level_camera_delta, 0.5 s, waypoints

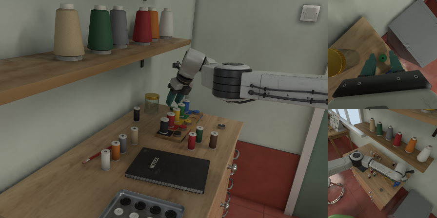R 69 393 1108, -25 91 34, 80 -1 61, 39. Base. Camera 1281, 3 36 93, 100 -7 0

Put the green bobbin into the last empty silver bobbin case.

R498516500 B500500500
